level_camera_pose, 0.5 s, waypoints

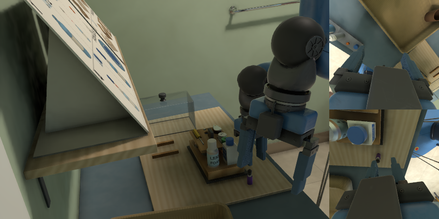R 183 525 784, 0 100 0, 90 0 44, 35. L 139 358 486, -20 98 -6, -69 -9 72, 94. Base. Camera 1412, -5 41 91, 99 12 0
R546631446500600500590500544035 L535590372480598494431491572094 B500500500

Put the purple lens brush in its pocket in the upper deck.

R542633443500600500589500545035 L535589372
